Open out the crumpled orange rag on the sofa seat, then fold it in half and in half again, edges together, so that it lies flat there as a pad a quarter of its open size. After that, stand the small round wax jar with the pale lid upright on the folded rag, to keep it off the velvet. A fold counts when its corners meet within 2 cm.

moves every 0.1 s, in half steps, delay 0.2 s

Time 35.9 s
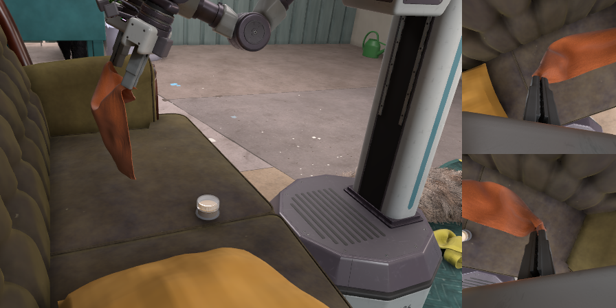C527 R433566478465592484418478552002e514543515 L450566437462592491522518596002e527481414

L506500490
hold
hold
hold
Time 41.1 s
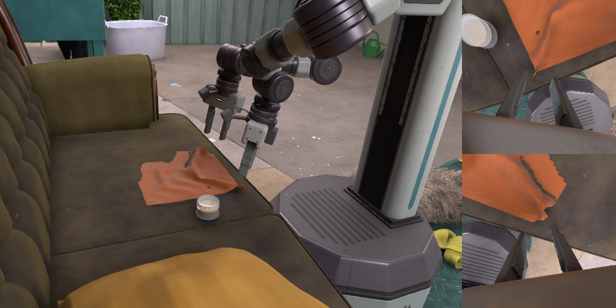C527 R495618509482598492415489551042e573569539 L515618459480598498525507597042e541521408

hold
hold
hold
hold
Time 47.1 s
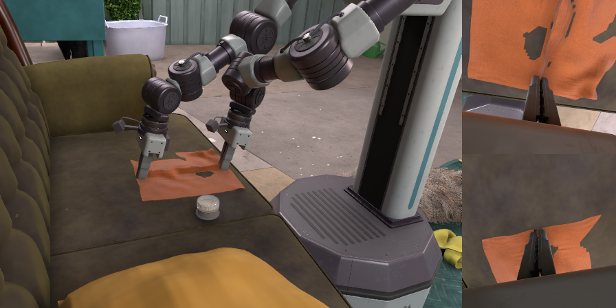C527 R450633464477597490463501593003e517544511 L501633483477597491462500593003e546542438

L501508502e550540502
Le549538504
Le550536506
Le549532509
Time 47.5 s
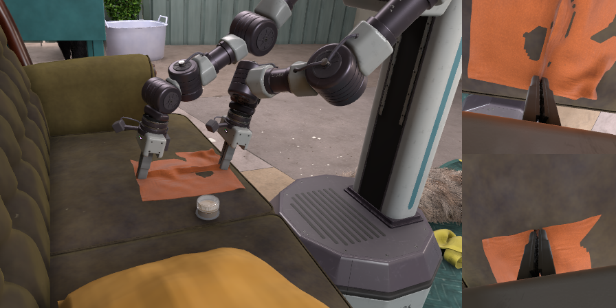C527 R450633464477597490463501593003e517544511 L501633483477597491463500593003e558552439

Le546528511
Le542526513
Le540524513
R503504501 L500504500e536520513
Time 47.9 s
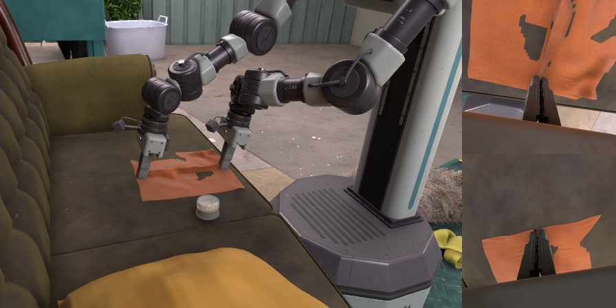C527 R450633464477597490463501593003e517544511 L501633483477597491462500593003e564556441

R503492501 L502492499501500502500
R503476501 L503476501
R505454502498500501500 L504454504503500505500
R512440505496500502500 L511440508505500506500
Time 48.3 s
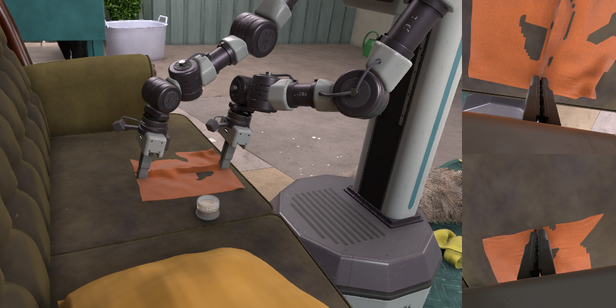C527 R450632464478597490463501593003e518545512 L501632483477597492463499593003e571560443

R520430508497500504500 L517432512509500509500
R525426510496500504500 L520428517513502512500
R528424511494498505500 L523424520514502515500
R528424515494498505500 L525424519514502515500
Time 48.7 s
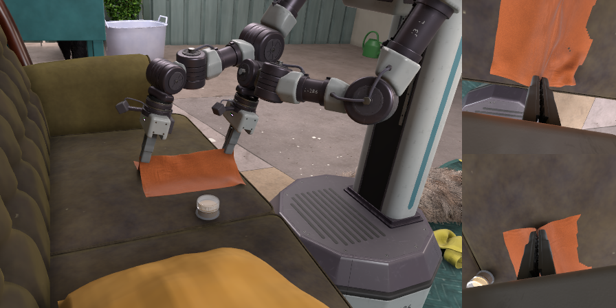C527 R452619465476596489463502593003e524552518 L504620485472596496463493593003e577563443

R527426513496498504500 L527426518514502515500
R526430512496498504500 L524430517513502513500
R522440509495498503500 L519440515511502513500
R520454508496498502500 L515454513507502510500
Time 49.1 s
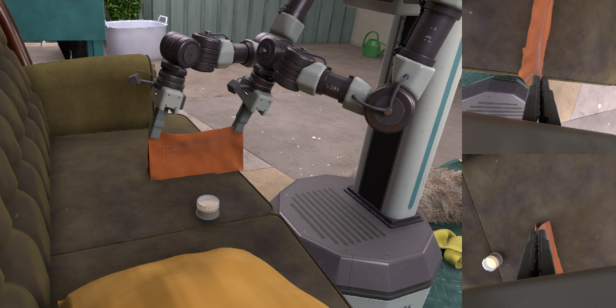C527 R458604467473595484462504592003e532558523 L508604489463593506466480592003e588566444

R512476505498500501500 L508476507505500506500
hold
hold
hold
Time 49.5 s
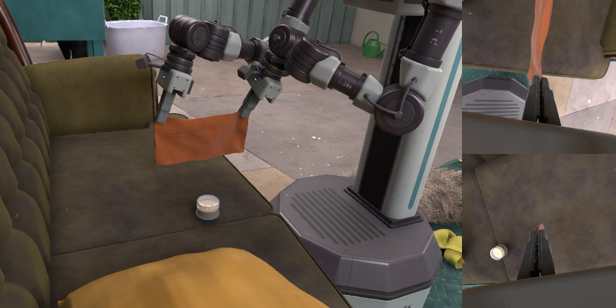C527 R461596469471594482461506592003e536560523 L511596491458590511468473591003e595568447

hold
hold
L501504502
hold
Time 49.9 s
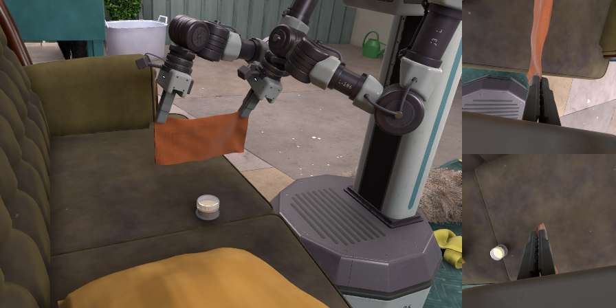C527 R461596469471594482461506592003e536560523 L511596491458590511468473591003e595568447

hold
hold
hold
hold
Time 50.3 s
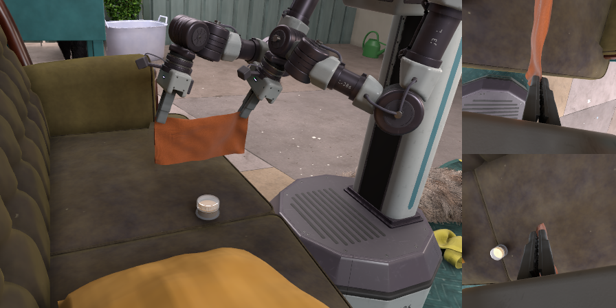C527 R461596469471594482461506592003e536560523 L511596491458590511468473591003e594568447

hold
hold
hold
L514494453
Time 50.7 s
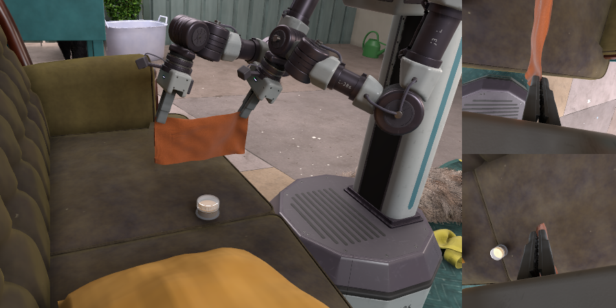C527 R461596469471594482461506592003e536560523 L511596491458590511468473591003e594568447

L523492417
L511504468
L488514544
L493506517
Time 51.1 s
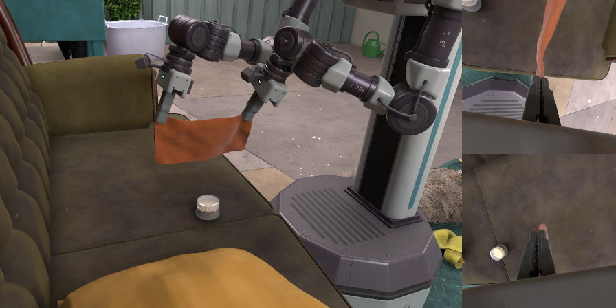C527 R461596469471594482461506592003e536560523 L513595481458590512468473591003e602568452

L512494456
L509494487
L491506558
L482512567
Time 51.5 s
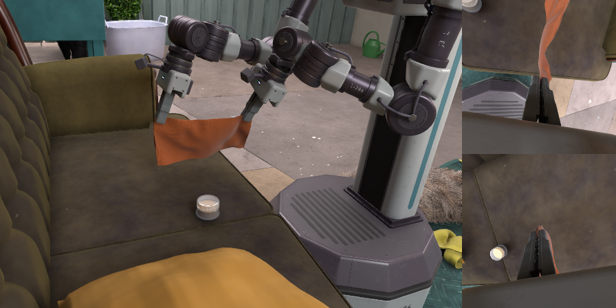C527 R461596469471594482461506592003e536560523 L513595481458590512468473591003e602569451

R498504501 L491508531
hold
hold
R502500499
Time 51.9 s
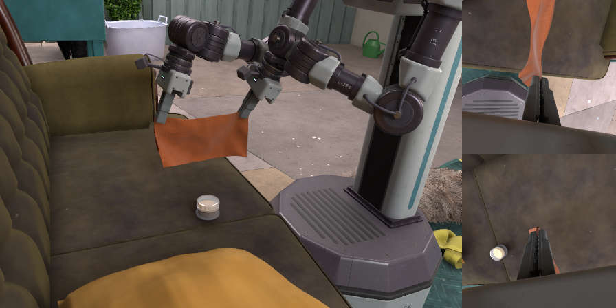C527 R460596469472594482461506592003e536560523 L511596491458590511468474591003e594568447

hold
hold
hold
hold
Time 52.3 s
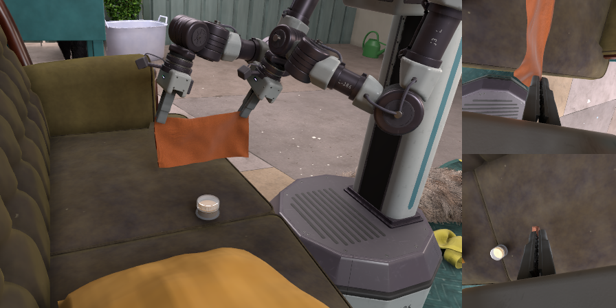C527 R461596469471594482461506592003e536560523 L511596491458590511468473591003e594568447

hold
hold
hold
hold
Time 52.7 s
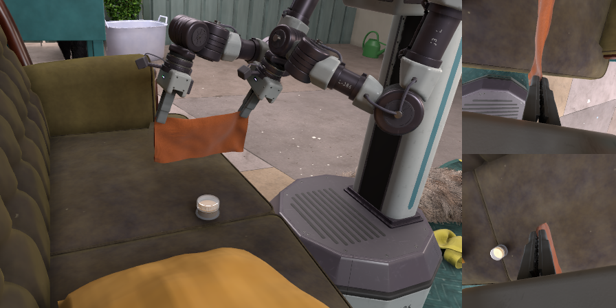C527 R461596469471594482461506592003e536560523 L511596491458590511468473591003e594568447

hold
hold
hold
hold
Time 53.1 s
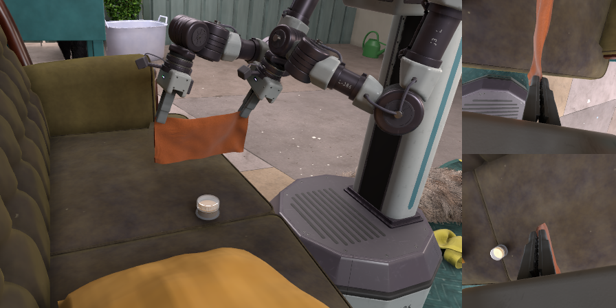C527 R461596469471594482461506592003e536560523 L511596491458590511468473591003e594568447

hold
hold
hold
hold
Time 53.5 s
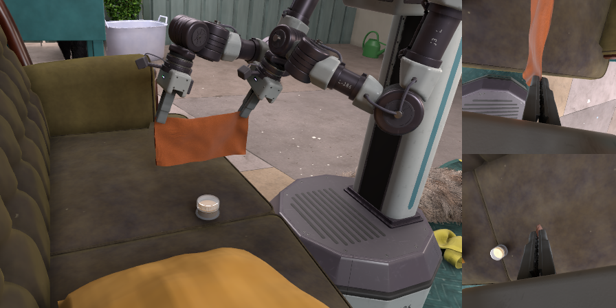C527 R461596469471594482461506592003e536560523 L511596491458590511468473591003e594568447

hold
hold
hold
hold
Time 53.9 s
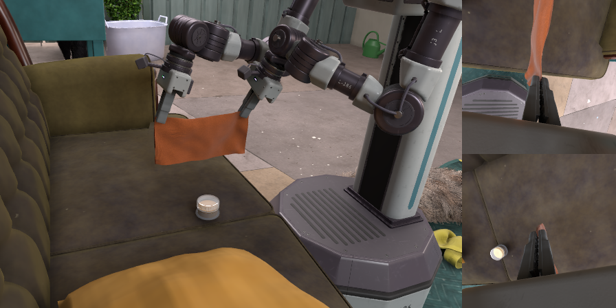C527 R461596469471594482461506592003e536560523 L511596491458590511468473591003e594568447

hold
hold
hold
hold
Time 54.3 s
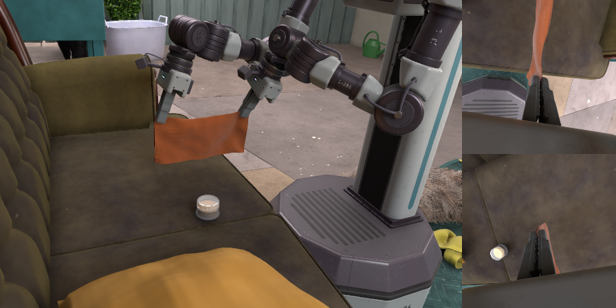C527 R461596469471594482461506592003e536560523 L511596491458590511468473591003e594568447

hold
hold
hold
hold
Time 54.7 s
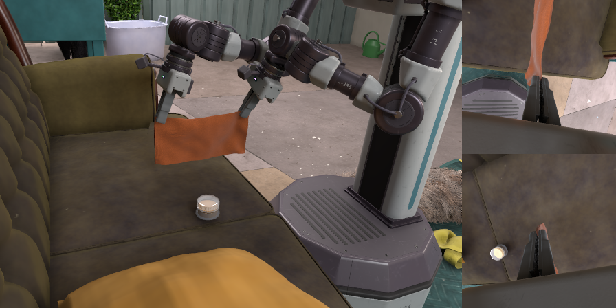C527 R461596469471594482461506592003e536560523 L511596491458590511468473591003e594568447

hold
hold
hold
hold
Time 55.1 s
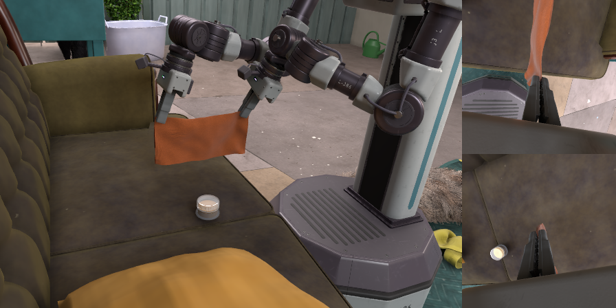C527 R461596469471594482461506592003e536560523 L511596491458590511468473591003e594568447

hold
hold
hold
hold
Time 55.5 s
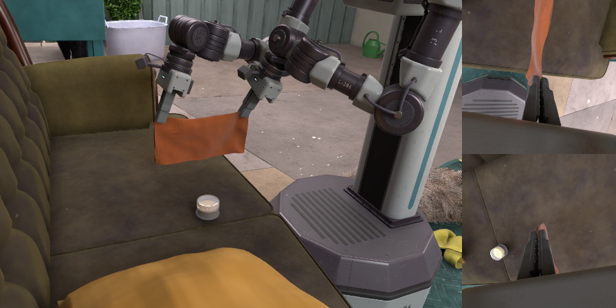C527 R461596469471594482461506592003e536560523 L511596491458590511468473591003e594568447

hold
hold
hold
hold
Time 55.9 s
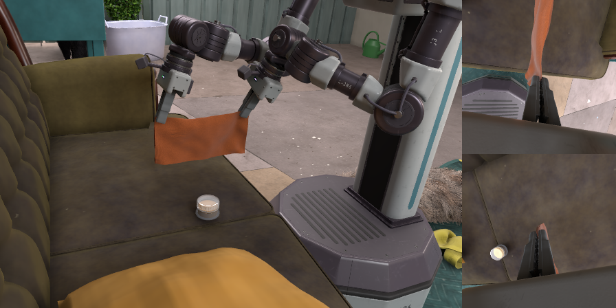C527 R461596469471594482461506592003e536560523 L511596491458590511468473591003e594568447

R506518490504500500500 L506520490499500498500
R510536479510500497500 L510538479498500496500
R514554470516502496500 L515556468497500495500
R518562464518502496500 L518564460
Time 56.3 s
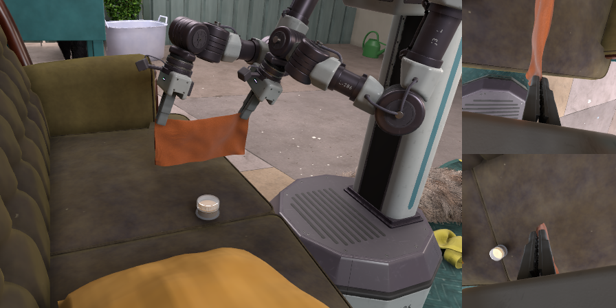C527 R461598467472594484461504592003e536560523 L511598490458590511467474591003e595568447

R521568458519502497500 L520568454499500498500
R523566453517502498500 L522568451502500499500e521496440
R525564447514502502500 L524564450505502502500
R524558445509502504500 L524562445508502503500
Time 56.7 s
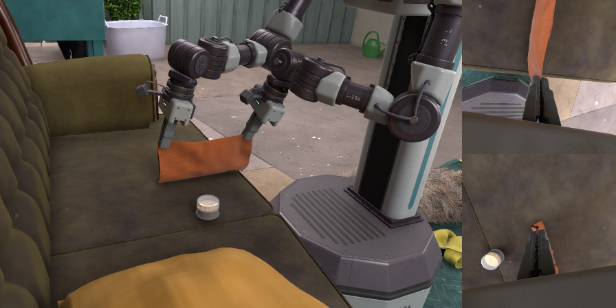C527 R465611460474596496462494592003e530556521 L514610482461591510467476591003e598568437

R524552445507500510500 L523556448509502504500
R521548449504500513500 L524552450510502506500
R519542453501500520500 L522544455510502506500
R515534459497500521500 L518536460512502505500
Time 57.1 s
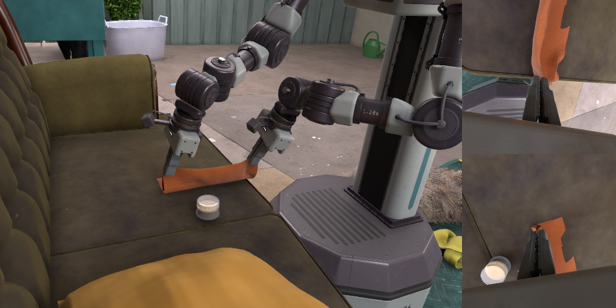C527 R469622449470595503464485592003e527550511 L519622471459590515469470590003e604566424

R514528466496498522500 L513530467509502504500
R509520473496498520500 L513524476506500504500
R505512484 L506514486504500503500
hold
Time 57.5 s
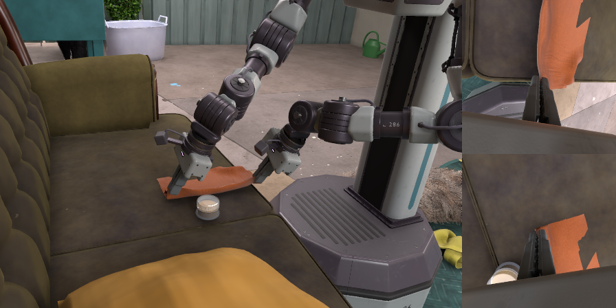C527 R472629441455589502466481592003e530547501 L523629463456587522471463588003e613563416

R500502500
hold
hold
R502500499500500500506 L503500501500500500506
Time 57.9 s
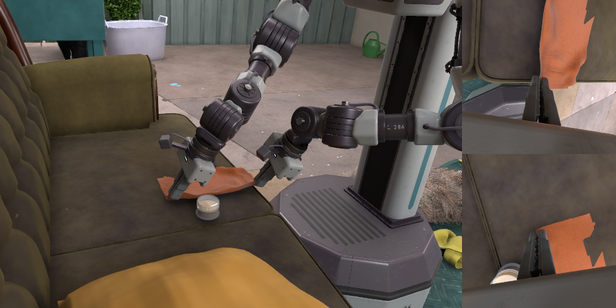C527 R472629440454589502466480592003e531547500 L523630462455587523471462588003e613563415

R504496498500500500516 L504498498500500500516
R504494496 L504496496
R504494496500500500518 L504494496500500500516
R504494496 L504494496
R504494494498500501503 L504494494497500499500
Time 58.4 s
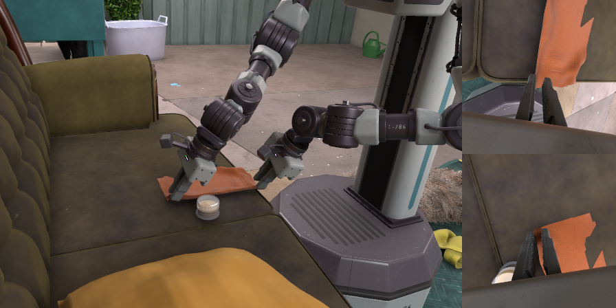C527 R473629439454589502466480592017e531547500 L523629461455587523471462588018e614563414

R507490487495500498500 L507492487495498498500
R510486479489498496504 L511486481489498496506
R512478474484496495500 L514480475486498494500
R515474472482494491506 L513474471480496492508
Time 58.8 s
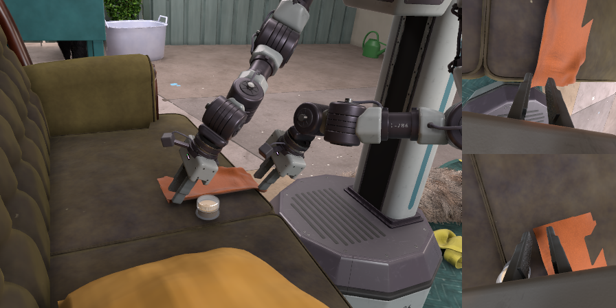C527 R474627438454589501466482592028e531547501 L524627459456587522471463588026e614562413

R513466476479494486500 L512468474477496489500e476504510
R510464479479496481505 L511464481474496488505e472516538
R505466488482496482500 L504466487474496488500
R505472493485496483500 L503474492478496491500
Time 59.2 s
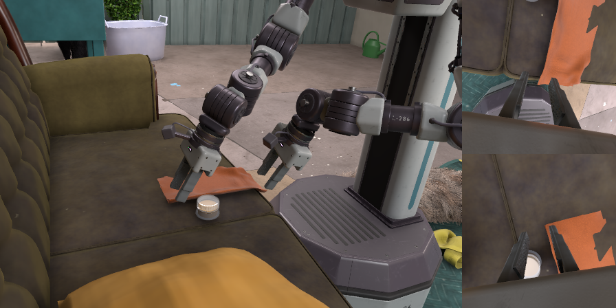C527 R476621432460591489462495592038e532551505 L527622454460591510467476591038e613562413

R504484498 L503488496486496494500
R502494499
hold
R500502500500500500500 L500506504498500501500
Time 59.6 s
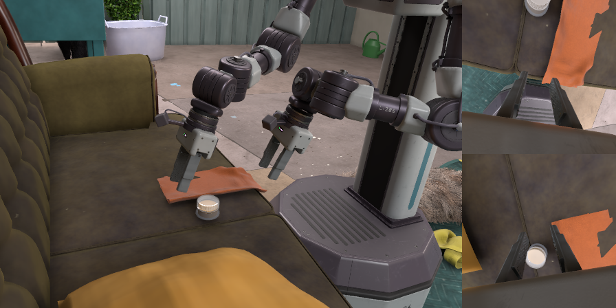C527 R477616430470593478460509591042e534553507 L528615452466594496464491593041e610566426

L500504504
hold
hold
R512492519499488507503 L499500489499504498504
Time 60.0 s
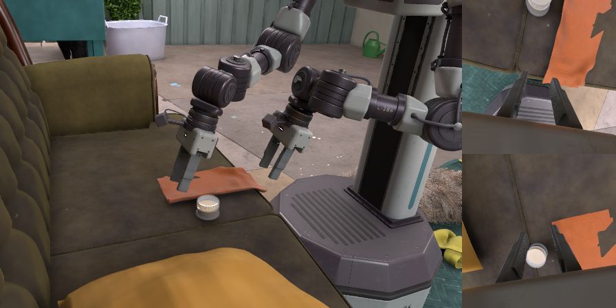C527 R477616430471593478460509591042e534553507 L528615452466594494463492593041e609566425

R523484538499474516506e507534572 L499492476497506499510
R537478560501460524500 L503486461495508498500
R546474569503454532505 L503482452492510497507
R552472577504450536500 L506484445494512496500e498506635
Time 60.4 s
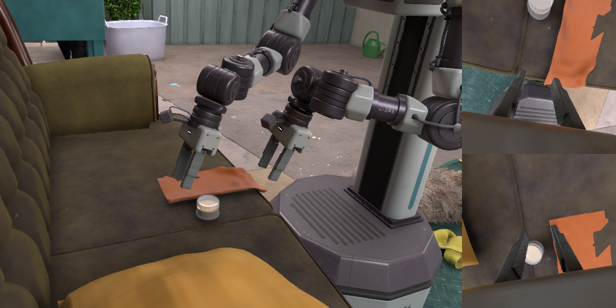C527 R479614433468592476453507588046e535556514 L527614449466594495465493593050e611567431

R553472574505450538500 L506484445494510496500e488500620
R536482549503466523500 L506492463494506496500e496498564
R517496521503484510500 Le511500513
Le523500484
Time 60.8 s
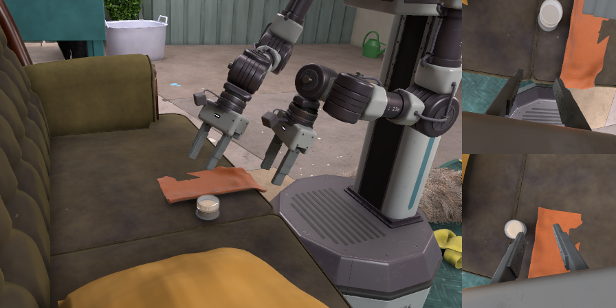C527 R489608447457584466428490568051e533561541 L528610439468594494472497596057e611568453

Le523498479
Le525498479
Le525498479
R505498506500496504504 L500498496500500500507e517498489
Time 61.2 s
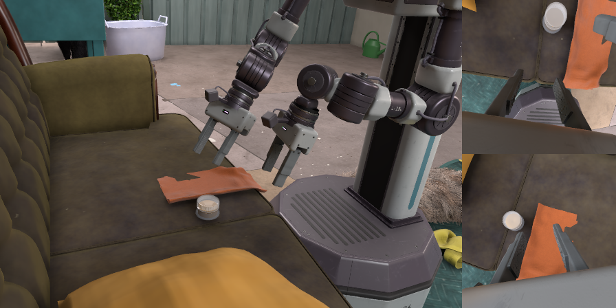C527 R491607450456582464424486563051e531560545 L528610437469595493473499596057e614569453

R521486530503480519500 L499492476497504499500e504498513
R540478554507466532507e431454581 L502486459495510498512
R550484560508462534500e426446566 L501484457495510498500
R550494551509466531500e443456529 L498486465496508497500
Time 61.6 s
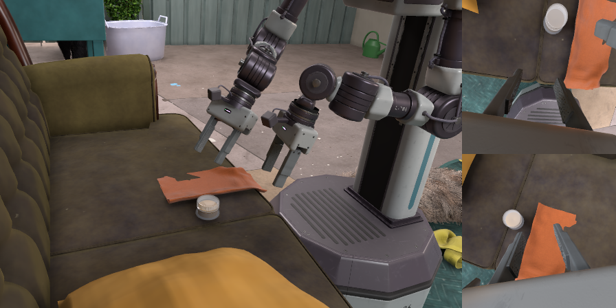C527 R492606452454580462421482559055e528558549 L528609435469595493474499597063e617569451

R546500542509468531504e467476501 L496488469496506497504
R550510538511468535500e511508490 L490490471495506498500
R555518535512468541504e546532493 L486490471495506498503
R564526535514466547500e582550508 L481490471496506497500
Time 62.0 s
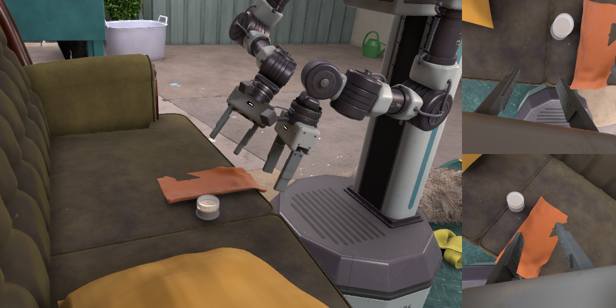C527 R502603462447571454416461537062e517550558 L528606427470595492480502598073e611568459

R570530532517466552504e607554527 L478488473497506499504
R574534532521466555500e623552541 L478488473497506499500
R576534531521468555500e623538544 L478488473496506497500
R570538528519472551500e611528538 L478490473496506497500
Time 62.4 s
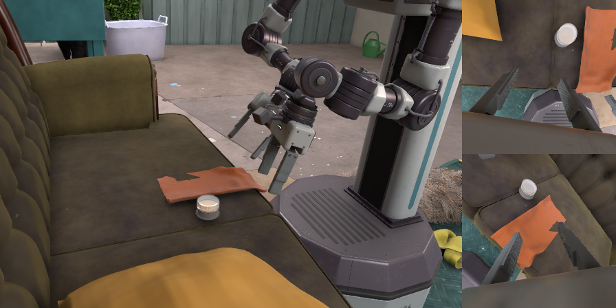C527 R514608469439559447425435513070e530558560 L524604422471595491485505599080e604568458

R559544524516476546503e598518527 L481492476496504497503
R541552515513484534500e579512514 L485494483497504499500
R522560509509490522500e561508501 L490496489
R505560502505494511500
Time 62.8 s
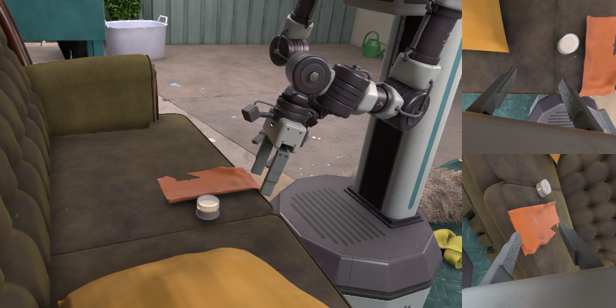C527 R527615474432544441452413490073e553564567 L520601417472596490489507599083e597568456

R496556497502498504500
R495540498 L500502500
R499520498
hold
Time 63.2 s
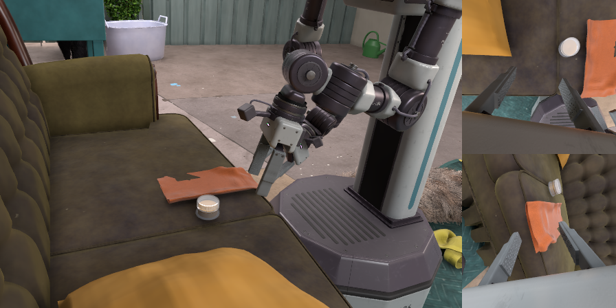C527 R529626475431539439462409484073e561566565 L518600415472596490490508599083e596567455

hold
hold
R492502497
R483504493
R472504489
